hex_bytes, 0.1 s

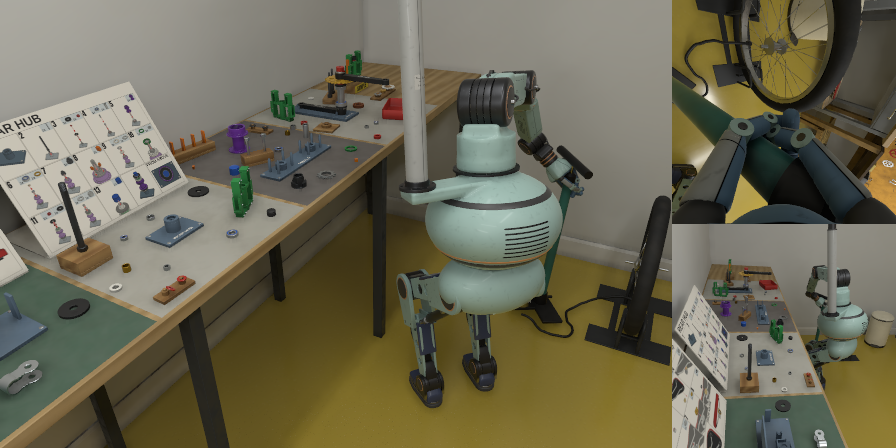R 836 901 1713, 65 64 -41, 26 -69 -67, 12, tips 0 0 140, -20 -16 128, 16 -1 134. Base. Camera 1428, -2 50 87, 100 4 0

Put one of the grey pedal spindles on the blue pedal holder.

8047FF7FA7F881280FA3F800800800800800800800800800800800800
